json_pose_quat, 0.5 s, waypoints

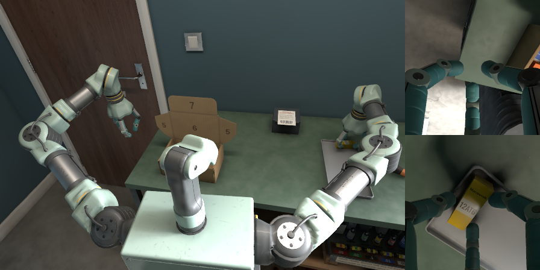R 598 -529 855, 13 1 -99, -99 -6 -14, 45, tips 0 -31 146, 26 15 146, -26 15 146. L 464 344 994, 7 -4 -100, 67 -74 8, 26, tips 0 21 146, 18 -11 147, -18 -10 147. Base. Camera -300 -118 1580, 78 17 -61, 15 -99 -9
{"right": {"position": [0.598, -0.529, 0.855], "rotation": [0.050, -0.725, 0.686, -0.046], "gripper": 0.045, "thumb": [0.000, -0.031, 0.146], "index": [0.026, 0.015, 0.146], "middle": [-0.026, 0.015, 0.146]}, "left": {"position": [0.464, 0.344, 0.994], "rotation": [0.033, 0.932, 0.360, 0.027], "gripper": 0.026, "thumb": [0.000, 0.021, 0.146], "index": [0.018, -0.011, 0.147], "middle": [-0.018, -0.010, 0.147]}, "base": [0.000, 0.000, 0.000]}

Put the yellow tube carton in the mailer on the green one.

{"right": {"position": [0.599, -0.529, 0.845], "rotation": [0.051, -0.725, 0.686, -0.047], "gripper": 0.038, "thumb": [0.000, -0.027, 0.147], "index": [0.023, 0.013, 0.147], "middle": [-0.023, 0.013, 0.147]}, "left": {"rotation": [0.034, 0.932, 0.360, 0.026], "index": [0.018, -0.010, 0.147]}}
